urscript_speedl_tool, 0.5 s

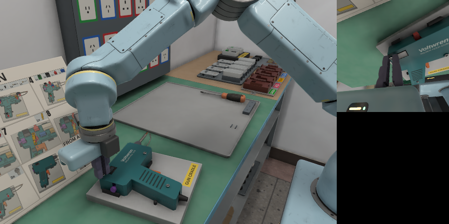R -134 349 400, 0 100 0, 61 0 79, 7. Base. Camera 414, 1 46 89, 100 -1 0

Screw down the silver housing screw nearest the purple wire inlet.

speedl(in_tool([-0.005, -0.002, -0.002, 0.01, -0.01, 2.00]), a=5)
rq_move(255)
set_base([0.000, 0.000, 0.000])
